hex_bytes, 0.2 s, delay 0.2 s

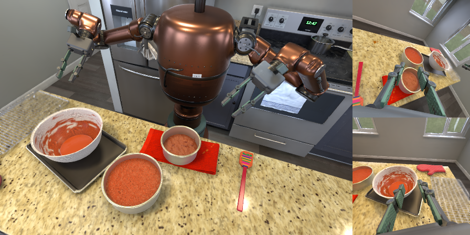R -438 455 699, -26 50 -83, -96 -25 15, 41. L 209 423 498, -75 48 -46, -63 -30 71, 42. Camera 712, 3 70 72, 100 -4 0

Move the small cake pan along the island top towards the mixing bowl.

8846138FD84C743850B357858058CF8D2751791B2D
